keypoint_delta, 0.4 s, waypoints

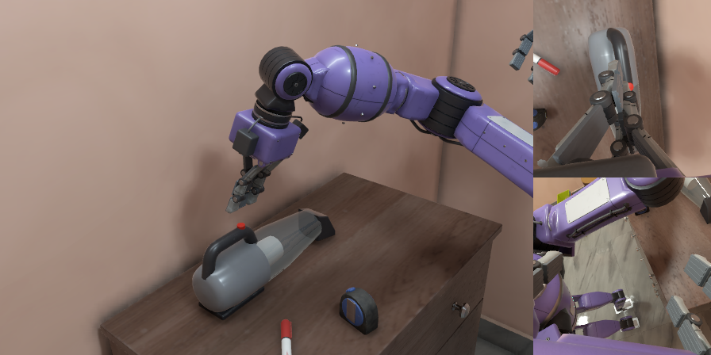R 518 333 1034, -55 65 -53, -32 43 85, 128. L -68 497 877, -34 94 5, -74 -30 61, 0. Camera 1676, -2 46 89, 100 5 0

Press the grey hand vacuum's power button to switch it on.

R500500500 L493509502496499504503501498
